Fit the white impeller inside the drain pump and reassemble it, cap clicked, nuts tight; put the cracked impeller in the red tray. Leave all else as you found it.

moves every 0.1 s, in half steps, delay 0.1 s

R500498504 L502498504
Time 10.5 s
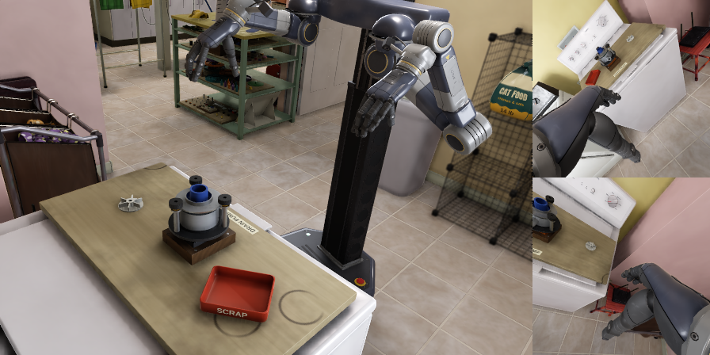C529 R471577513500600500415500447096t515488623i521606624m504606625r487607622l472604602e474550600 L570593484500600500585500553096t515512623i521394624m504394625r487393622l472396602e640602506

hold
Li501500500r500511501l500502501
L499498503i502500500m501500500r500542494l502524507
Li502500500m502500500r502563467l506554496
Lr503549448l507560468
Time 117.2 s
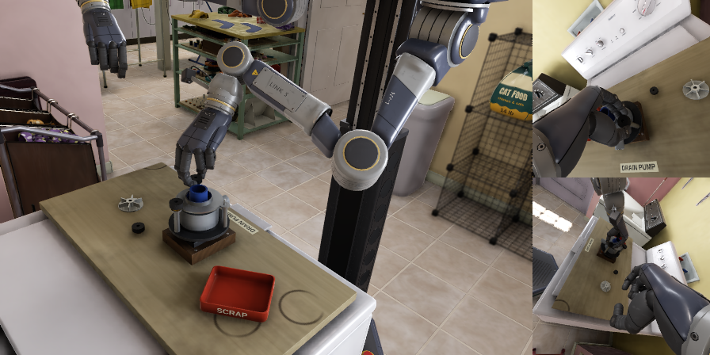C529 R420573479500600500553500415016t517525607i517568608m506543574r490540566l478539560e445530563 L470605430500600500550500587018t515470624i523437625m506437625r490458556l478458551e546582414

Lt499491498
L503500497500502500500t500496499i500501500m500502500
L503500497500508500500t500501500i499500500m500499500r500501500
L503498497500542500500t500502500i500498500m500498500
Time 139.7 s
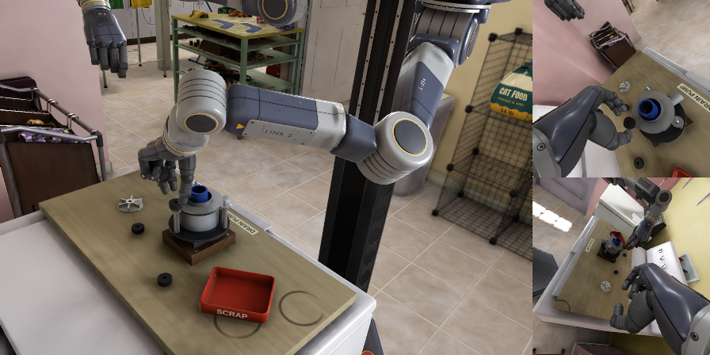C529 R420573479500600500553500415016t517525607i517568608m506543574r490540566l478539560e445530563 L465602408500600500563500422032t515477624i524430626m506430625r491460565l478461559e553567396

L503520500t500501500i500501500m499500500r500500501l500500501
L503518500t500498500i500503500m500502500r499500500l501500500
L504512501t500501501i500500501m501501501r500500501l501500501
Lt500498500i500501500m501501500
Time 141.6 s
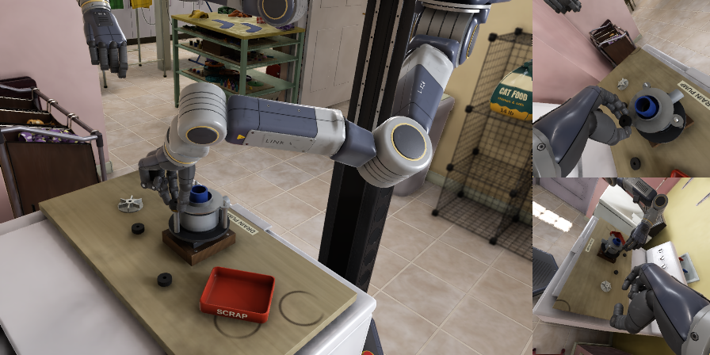C529 R420573479500600500553500415016t517525607i517568608m506543574r490540566l478539560e445530563 L465605408500600500565500424020t515471625i524436626m507437626r490460566l479461560e554569396

L504500499500494500500t504467485i497516494m499516492r500500497l500500497
L503498500499480501500t504470487m499515493r500500497
L504498501499454501500t503475490i498514495m499513494r500500497l501500497e534518494
L504498501500434500500t502475490r500500497
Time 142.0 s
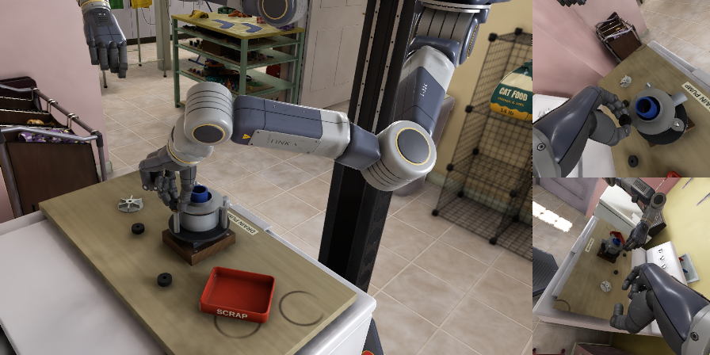C529 R420573479500600500553500415016t517525607i517568608m506543574r490540566l478539560e445530563 L465606408500600500578500437016t516468624i523437626m507437625r490460563l479461557e558572396

L504498501500426500500t502473489i498515495m499514494r500500497l501499498
L503498500501438501500t503469487i498517494m499516493r500500497l500500498
L501498501501468501500t504466484i497518493m499517492l500500498
L501498501r500499497l500500498
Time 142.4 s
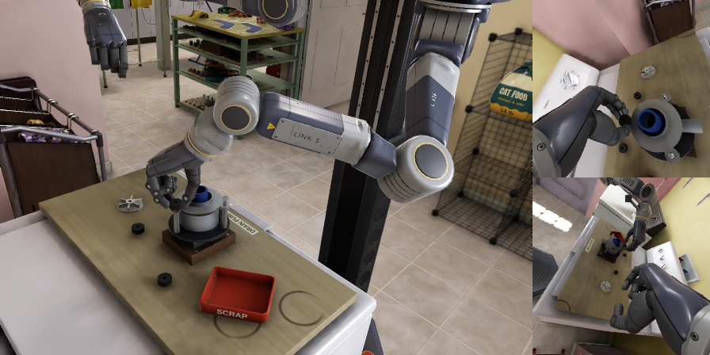C529 R421573479500600500553500415016t517525607i517568608m506543574r490540566l478539560e445530563 L465606408499600500597501474016t515468624i524438625m506438625r490460559l479460554e564577397

Lt502474489i497514495m500513494l500499498
Lt502475490i498513495m500512494
L503498500500482500500t501480493i498511497m500509496r499499499l500499499
L503498500499446499500t501483495i499508498m499507497l500499499
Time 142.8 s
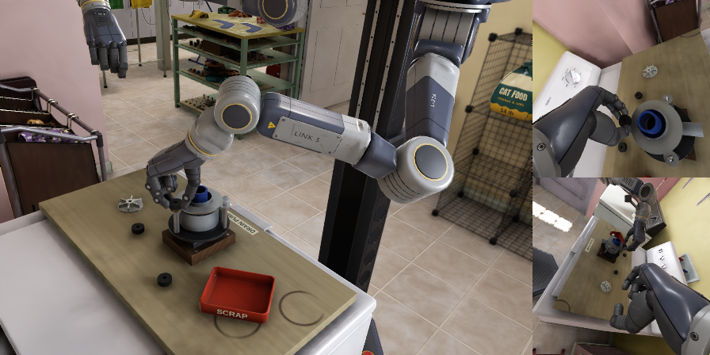C529 R420573479500600500553500415016t517525607i517568608m506543574r490540566l478539560e445530563 L465606408500600500598500480016t515469624i524437625m506438625r490459557l479459552e564577397

L504498501499418499500t500486496i499507498m500506498r500499499
L504498501500408500500t500487496i499507498m500506498r500498499e482512516
L503498500500406500500
L503498500500406500500
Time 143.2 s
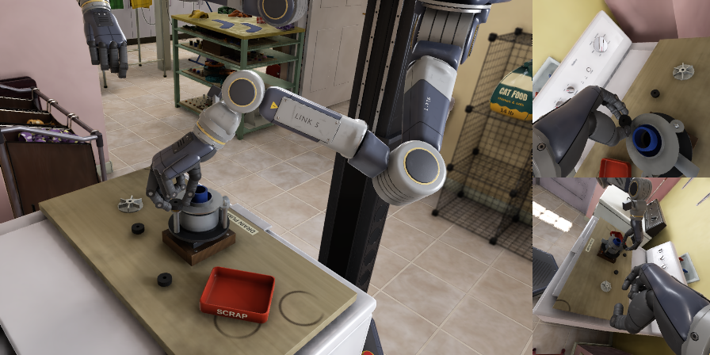C529 R420573479500600500553500415016t517525607i517568608m506543574r490540566l478539560e445530563 L465605408500600500590500544017t514469624i524437626m506437625r490457556l478459551e561580401

L503498500500406500500t501488496i498506498
L501498499500406500500t501489497e429486534
L501498499499406499500m500506497
L504498499499406499500t501489497i499505498
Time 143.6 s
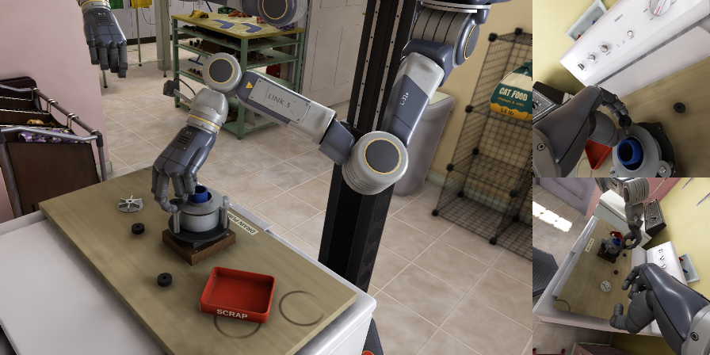C529 R420573479500600500553500415016t517525607i517568608m506543574r490540566l478539560e445530563 L465605408501600500539500592018t514470624i523437625m506438625r490457556l478459551e546578409

L503496500500418500500m500504498
L503496500499440501500t501491498i500504499m499503499e452476528
L503496500499458501500t502490497m499504498
L504496499500464500500t502489497m500505498
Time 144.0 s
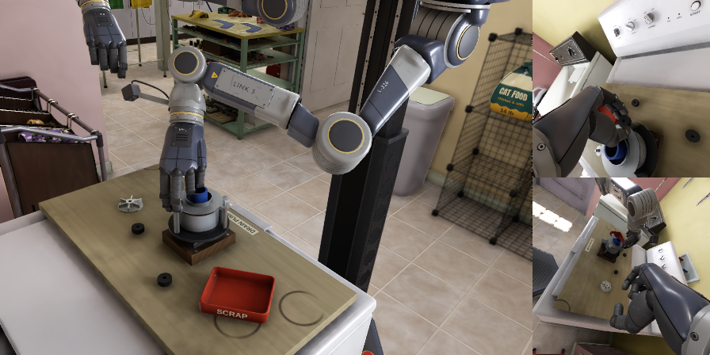C529 R420573479500600500553500415016t517525607i517568608m506543574r490540566l478539560e445530563 L465605408500600500490500600018t514470624i524437625m506437625r490457556l478459551e536574416

L504498501500466500500t502490498e472472511
L503498500500470500500e476450487
L503498500500484500500t501491498
L504496499t501492498i499504499m500504499
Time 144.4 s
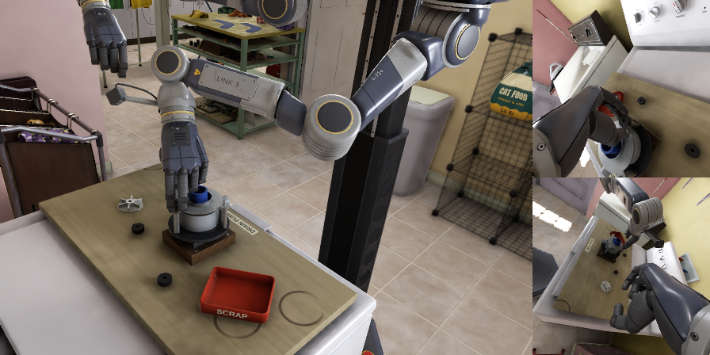C529 R420573479500600500553500415016t517525607i517568608m506543574r490540566l478539560e445530563 L465605408500600499470501595018t515470624i524437625m507437625r490457556l478459551e531568415

Lt501493498i499503499m500503499
Lr500500501
Lt500496499i499502499m500502499
L503498500500502500500t500499500i500501500m500501500r500500499
L503498500500520500500t500501500i500499500m500499500r500500499
L503496500500562500500t500502500i500498500m500497500e541510456
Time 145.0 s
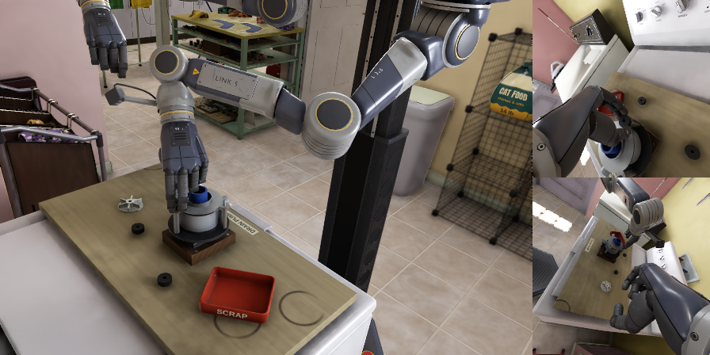C529 R420573479500600500553500415016t517525607i517568608m506543574r490540566l478539560e445530563 L465605408501600500472500596020t515471625i524436626m507436626r490457556l478459551e532568414

L504496499501596501500t500503500i500496500m500496500
L506496500501608501500t500504500i500496500m500496500
L504496501500608500500m500498500e583510442
L504496501500608500500t500501500r500500503l500501501
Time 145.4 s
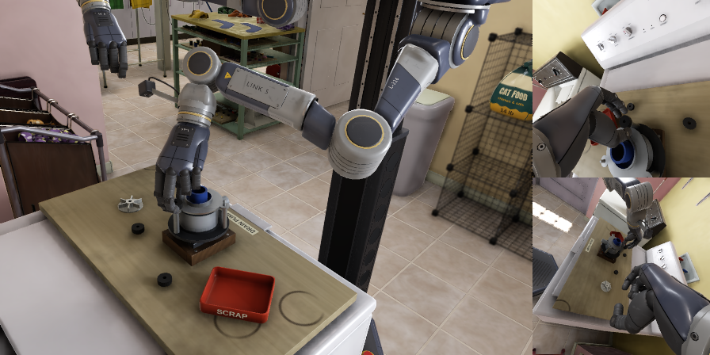C529 R420573479500600500553500415016t517525607i517568608m506543574r490540566l478539560e445530563 L465605408500600500542500591028t515475625i524432626m507432626r490457556l478459551e549572401

L504496501500608500500r500501504l500502505e580500456
L503496500500606500500r500503504l500501504
L501496499501602501500r500502504
L501498499501594501500l501500502
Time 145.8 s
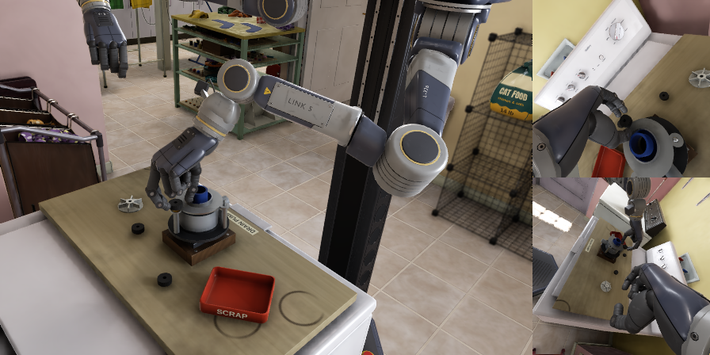C529 R420573479500600500553500415016t517525607i517568608m506543574r490540566l478539560e445530563 L465604408501600499595500532029t515475625i524431626m507432626r490459560l478460555e564571393

L501498499501588501500r500500502e513470479
L501500499501586501500r500500502l500500502
L503500497503586500500r500500502l500500502
L503502500501590499500r500500502
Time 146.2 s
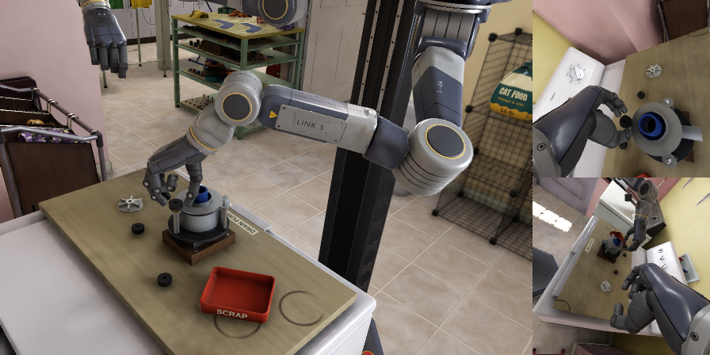C529 R420573479500600500553500415016t517525607i517568608m506543574r490540566l478539560e445530563 L465604408500600499594500465029t515475625i524431626m507432626r490460563l478460557e564566390

L503502500500596500500r500500502l500500502
L501502501501600501500
L501500501501596501500e405450533
L503500500499590501500l501501501
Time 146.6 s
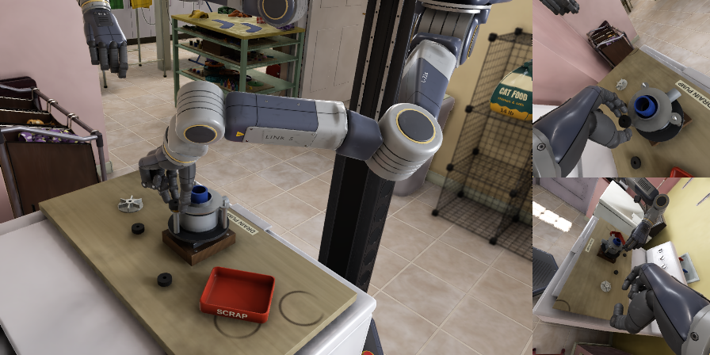C529 R420573479500600500553500415016t517525607i517568608m506543574r490540566l478539560e445530563 L465605408500600500547500412029t515475625i524431626m507432626r490460566l478460559e547559395

L503498500499566501500
hold
L507500499500506500500
hold
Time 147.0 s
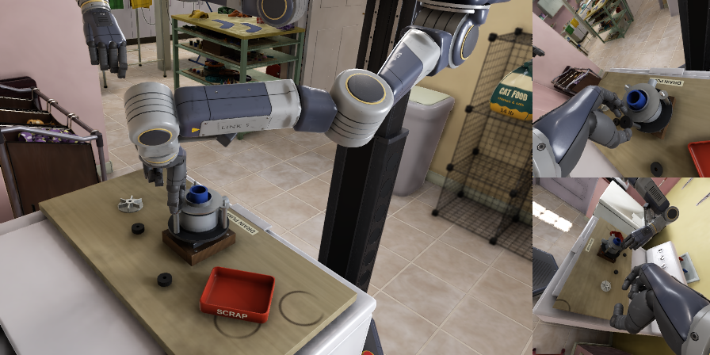C529 R420573480500600500553500415016t517525607i517568608m506543574r490540566l478539560e445530563 L464605408500600500510500401029t515475625i524431626m507432626r490460566l479461560e537553401

hold
Lt500498500i500501500m500502500
L501498501499498501500t500494500i500506500m500506500
L501498501499490501500
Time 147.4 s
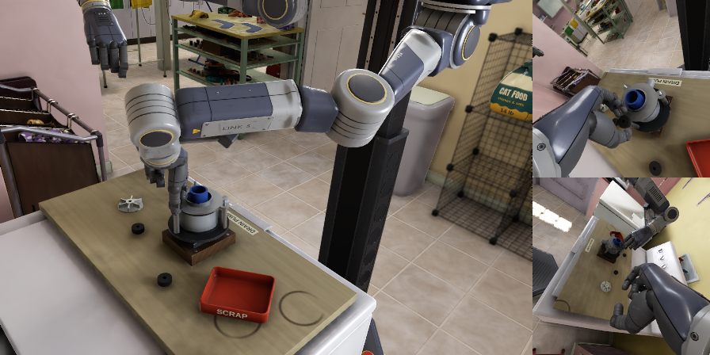C529 R420573479500600500553500415016t517525607i517568608m506543574r490540566l478539560e445530563 L465605408500600500510500401027t515474625i524432626m507433626r490460566l479461560e537553401

L504500499500460500500t500494500i500506500m500506500
L506500500500428500500t500497499i500501499m500501499l500500499e576538457
L507500499500412500500t501492498i499502499m499502498r500500498l500499498
L506500500501402501500t502490497i499504499m499504498r500500497l501500497
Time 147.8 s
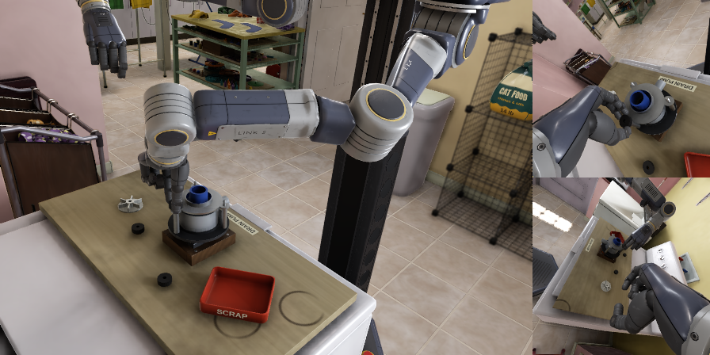C529 R420573479500600500553500415016t517525607i517568608m506543574r490540566l478539560e445530563 L465605408500600499546499411020t514471625i524436625m507437626r490460566l479461559e552561393

L504498501501400501500i499505499m500505498r500500497l501500497
L503498503500406500500t502491498i499506498m500506498r500500497
L503498503500412500500r500500497l500500497
L504498501500412500500r500500497
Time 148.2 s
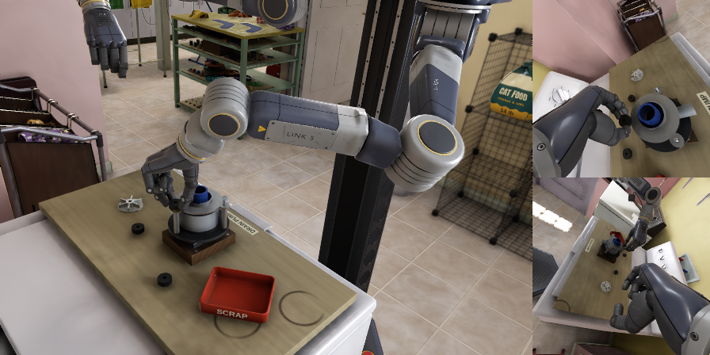C529 R420573479500600500553500415016t517525607i517568608m506543574r490540566l478539560e445530563 L465605408500600500594499465018t514470624i524437625m506437625r490460562l479461556e565567390

L504500501500412500500i499505499r500500497l500500498
L504500501500410500500r500499497l500499498
L503500500499406499500
L501500501499402499500
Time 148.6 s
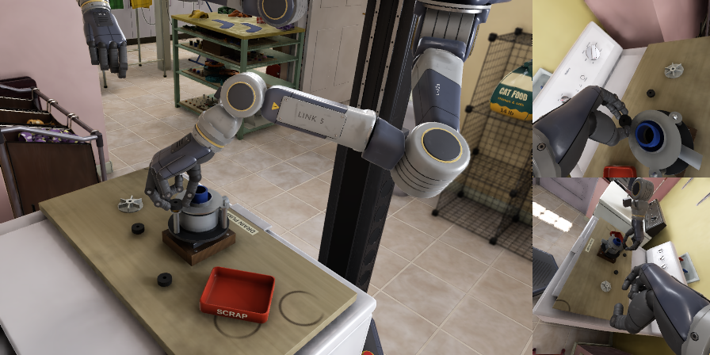C529 R420573479500600500553500415016t517525607i517568608m506543574r490540566l478539560e445530563 L465605408500600501595500531018t514469624i524436626m506437625r491460558l479460553e563570393

L503500500499396499500i499506498r499499499l500499499e424500537
L501500499499390499500
L501500499499388499500
L503498500497390497500r500499499l500499499e407484563
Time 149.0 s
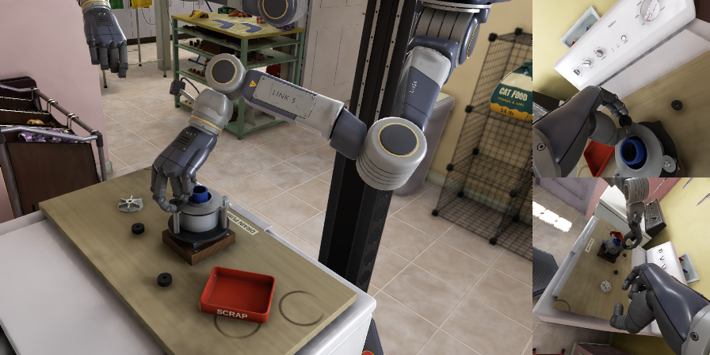C529 R420573479500600500553500415016t517525607i517568608m506543574r490540566l478539560e445530563 L465605408499600501544499590018t514470625i524438625m506438625r490459557l478459552e546570403

L504498499497390497500
L504500499499404499500
L506498500499444499500
L506498500t503489497i499504499r500499500
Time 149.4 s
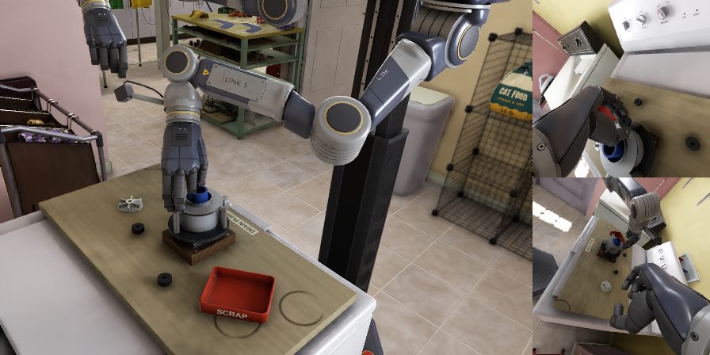C529 R420573479500600500553500415016t517525607i517568608m506543574r490540566l478539560e445530563 L465605408499600500473500596018t514470625i524438625m506438625r490458556l478458551e532567414

L504498499500498497500
hold
hold
L504500499500502500500t501493498i500503499m500502499
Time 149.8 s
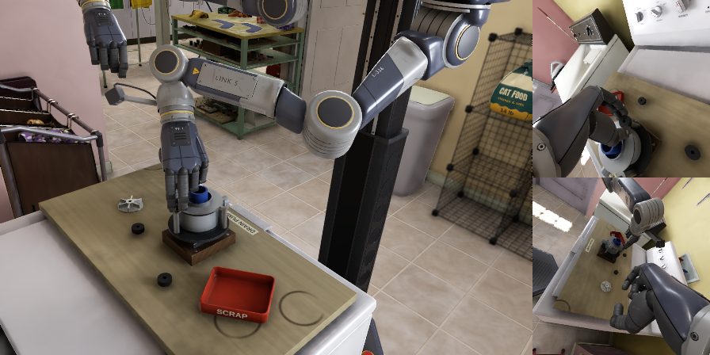C529 R420573479500600500553500415016t517525607i517568608m506543574r490540566l478539560e445530563 L465605408500600500470500595018t515471625i523437625m506438625r490457556l478458551e531567415

L504498499500510500500t500498500i500501500m500501500
L504498499500548500500t500501500i500499500m500499500e531506466
L503496497500588500500t500502500i500497500m500497500
L504496499500606500500t500503500i500496500m500496500e576514435
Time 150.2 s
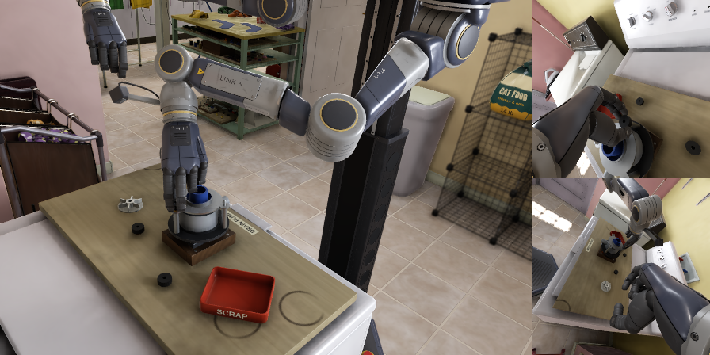C529 R420573479500600500553500415016t517525607i517568608m506543574r490540566l478539560e445530563 L465605407500600500495500600021t515473625i524437625m506437625r490457556l478458551e539569407

L506496500500608500500t499503500m500496500
L506496503500610500500e586506444
L503496503501610501500t500501500i500499500m500498500r500502503l501502502
L501496501501606501500t500500499r500503504l501503503e573496463
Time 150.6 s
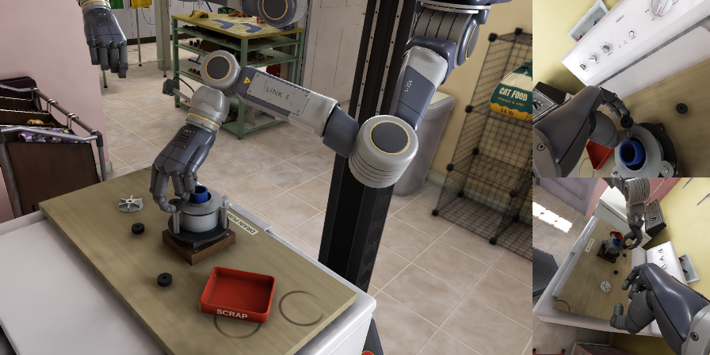C529 R421573479500600500553500415016t517525607i517568608m506543574r490540566l478539560e445530563 L465604407501600499571500571028t514476625i524433625m506433625r490457556l478458551e557570395

L501496501501604501500t500499499i500499500r500502506l500502505e558478464
L503496500501598501500l500501504
L503498497501590501500r500501503
L501500499501586501500r500500502l501500502
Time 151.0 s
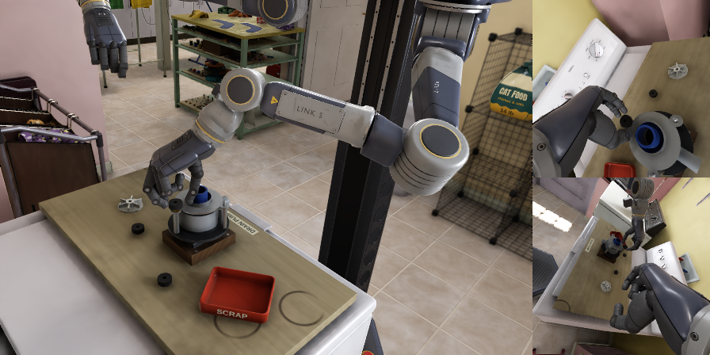C529 R420573479500600500553500415016t517525607i517568608m506543574r490540566l478539560e445530563 L465604408500600499600500502028t515475624i524432625m506432625r490460563l478461556e566566390

L501500499501586501500r500500502
L503500500501588501500r500500502l500500502
L503500500500594500500r500500502e438474512
L501502501500600500500
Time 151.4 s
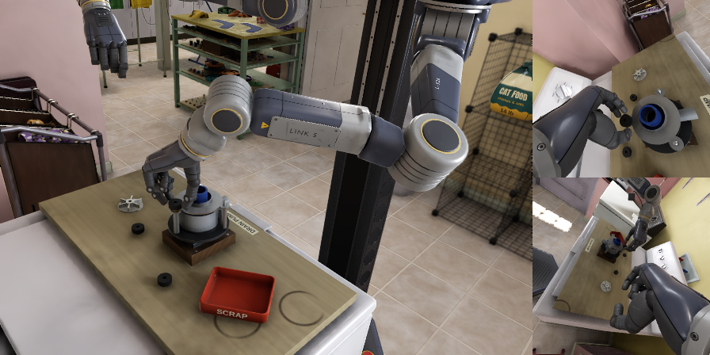C529 R420573479500600500553500415016t517525607i517568608m506543574r490540566l478539560e445530563 L465605407500600500580500440028t515475624i524432625m506432625r490460565l479461559e558563391

L501500501500598500500
L503502503501590501500
L503500500500574503500
L504498501499542501500
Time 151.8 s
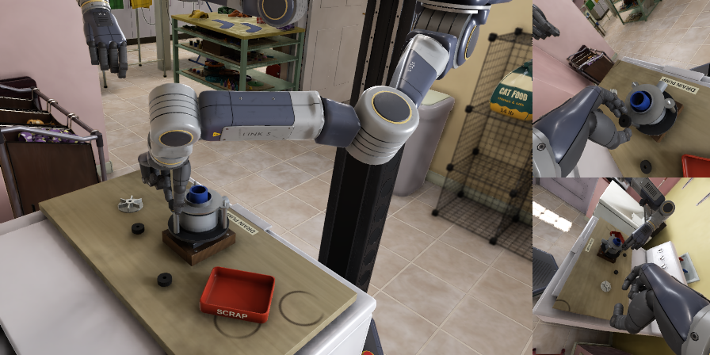C529 R420573479500600500553500415016t517525607i517568608m506543574r490540566l478539560e445530563 L465605408500600501522501402028t515475624i524432625m506432625r490460566l478461559e539554399

L506498500
hold
hold
hold
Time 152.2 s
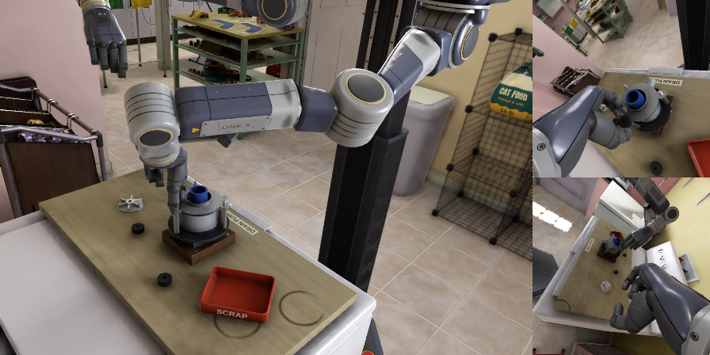C529 R420573479500600500553500415016t517525607i517568608m506543574r490540566l478539560e445530563 L465605408500600500510500400028t515475624i524432625m506432625r490460566l478461559e537553401

L503500500500498500500i500501500m500501500
L501498501500490500500t500496500i500505500m500505500
L504500501500460500500e544518470
L506500500500430500500i500505500m500505500
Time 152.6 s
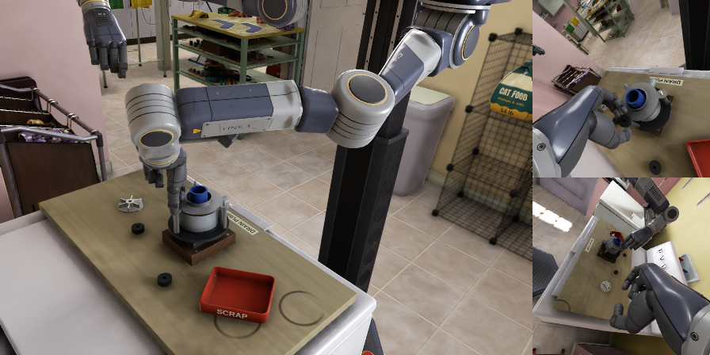C529 R420573479500600500553500415016t517525607i517568608m506543574r490540566l478539560e445530563 L464605408500600500517500402023t515473624i524435625m506435625r490460566l478461559e542555397

L507500499500412500500t500497500i500499500m500504500
L507498499501404501500i500502499m500501499e589538467
L506498500501404501500t502494499i499504499m500503498r500499498l501499499
L504500501500408500500t502492498i499506498m500505497r500500497l501499497
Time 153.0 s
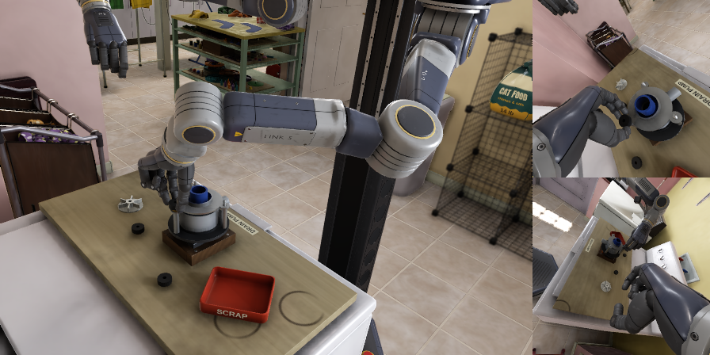C529 R421573479500600500553500415016t517525607i517568608m506543574r490540566l478539560e445530563 L465605407500600500575500434020t514471624i524435625m506435626r490460566l478461559e561563390

L503500500499410501500t502493498m500506498r500500497e538520496
L503498500499412501500t502492498i499507499m500507498r500500497l500500498
L504498501500412500500r500500497l500500498
L504500501500410500500r500500497l500500498
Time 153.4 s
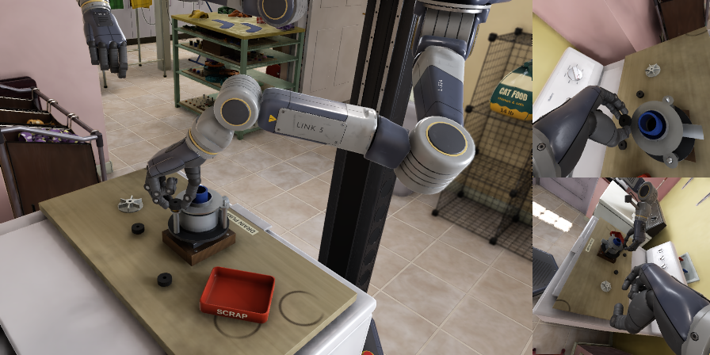C529 R420573479500600500553500415016t517525607i517568608m506543574r490540566l478539560e445530563 L465605407500600499600500495018t515470624i524436626m506437625r490460562l479460556e566567390

L503500500500406500500i499506498r500500497l501499498
L503500500500402500500
L503500500500396500500m500505498r500499497l500499498e425502536
L503500500499392499500
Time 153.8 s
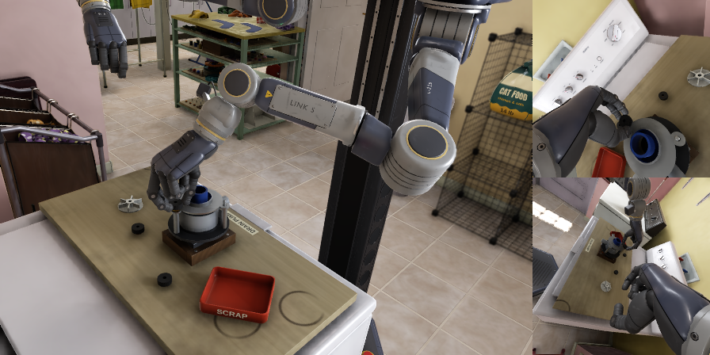C529 R420573479500600500553500415016t517525607i517568608m506543574r490540566l478539560e445530563 L465605407500600500578500563018t515471624i524437625m506438625r491460559l479459553e556569395

L503500500499390499500e405490556
L503500500499390499500m499504499r499499499l500499499
L503498500500390497500
L503498500500400497500e422476567
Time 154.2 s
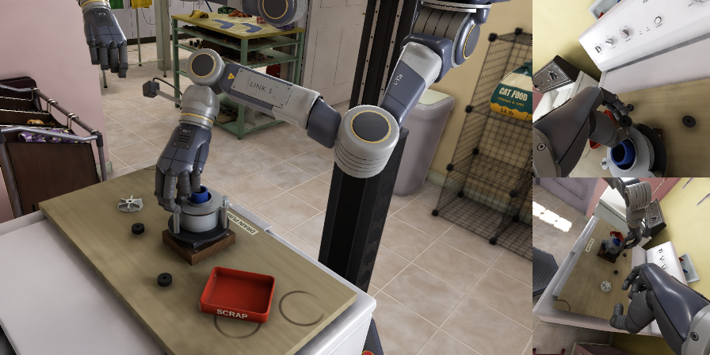C529 R420573479500600500553500415016t517525607i517568608m506543574r490540566l478539560e445530563 L465605407500600500506500600019t514472624i524438625m506438625r490459557l478458552e537567409

L504500501499440499500t502489497i499504499r500498499l500500499
hold
hold
hold
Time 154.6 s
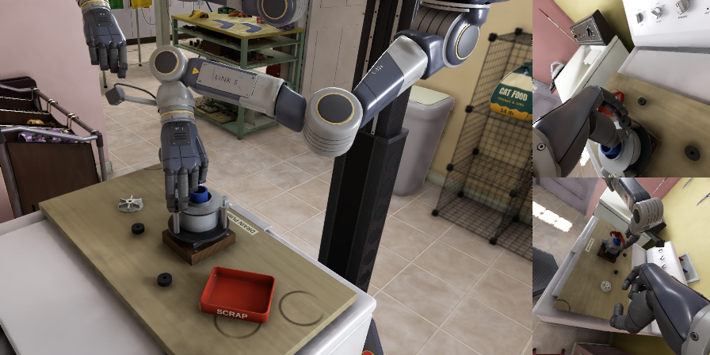C529 R420573479500600500553500415016t517525607i517568608m506543574r490540566l478539560e445530563 L465605408500600499470501595018t514471624i524438625m506438625r490457556l478458551e531565413

Lt502494499i500503499m500502499
L503498500501510499500t500498500i500501500m500501500
L501498499501548499500t500501500i500499500m500499500
L503498497501588501500t500502500i500498500m500498500e562514440
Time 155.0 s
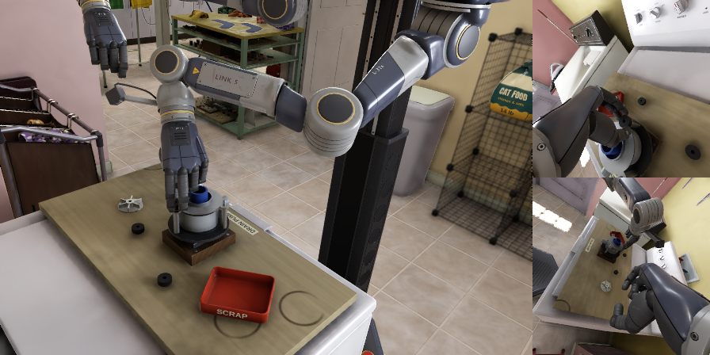C529 R420573479500600500553500415016t517525607i517568608m506543574r490540566l478539560e445530563 L465605408501600500478500598020t514472624i524437626m506438626r490457556l478458551e534566411

L504496499501606501500t500503500i500496500m500496500
L507496501500610500500
L506496503500610500500t499502500e587504443
L503496503501608501500t500500499i500498500m500497500r500502504l500501503
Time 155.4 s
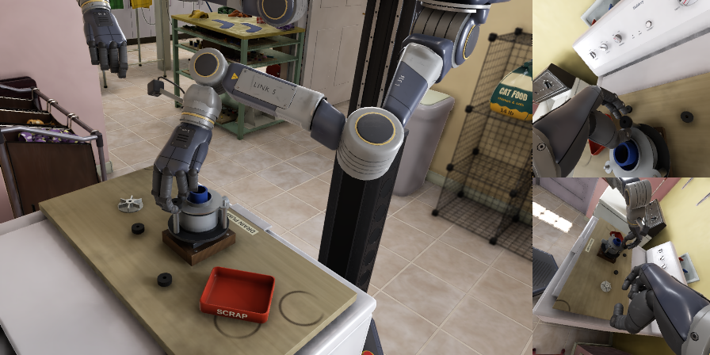C529 R421573479500600500553500415016t517525607i517568608m506543574r490540566l478539560e445530563 L465605407501600499554500584027t514475624i524433625m506434626r490457556l478458551e552568397

L501496501501606501500t500499500r500501503
L503496500501604501500t501499500m501499500r500502506l501502506e561480464
L503496500501596501500r500501504l500500503
L503496497501588501500r500500504l500500503e520478483
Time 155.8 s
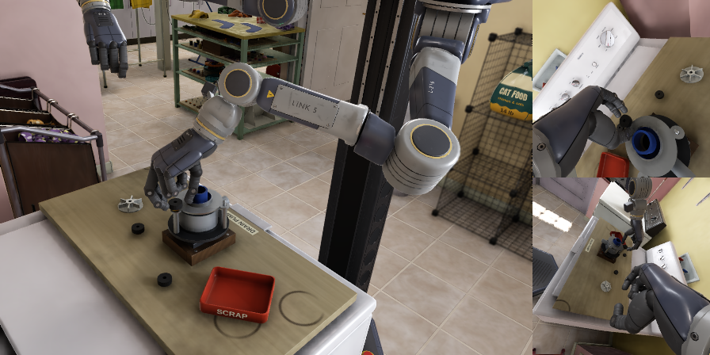C529 R420573479500600500553500415016t517525607i517568608m506543574r490540566l478539560e445530563 L465604408501600499598499520028t515475624i524432625m506432626r490459561l478460556e566565389

L501498499501586501500r500500502l500500502
L501500499501586501500r500500502
L501500499501586501500r500500502
L501500499500590500500r500500502l501500501
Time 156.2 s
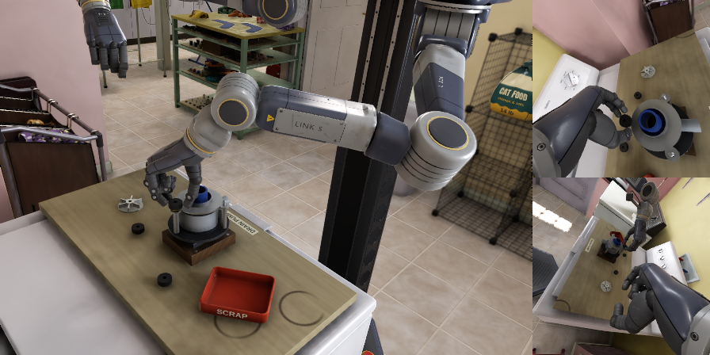C529 R420573479500600500553500415016t517525607i517568608m506543574r490540566l478539560e445530563 L465604407500600500590499456028t515475624i524432625m507432626r490459564l478460558e562563389

L503502500500596500500r500501501
L501502501501596501500r500501501e410460531
L501502501501590501500l500501501
L503500500499580501500
